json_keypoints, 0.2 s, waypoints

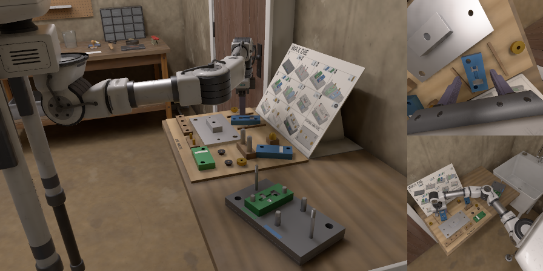R 808 187 68, 0 0 -100, 44 90 0, 66. Base. Camera 305 -868 519, 28 86 -43, 94 -33 -5
{"arm": {"points": [807.2, 187.1, 188.3, 788.6, 148.5, 68.3, 826.6, 225.5, 68.4]}, "base": [0.0, 0.0, 0.000]}

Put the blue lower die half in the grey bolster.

{"arm": {"points": [806.5, 187.8, 181.3, 787.9, 149.2, 61.3, 825.9, 226.2, 61.4]}, "base": [-0.2, -0.1, 0.000]}
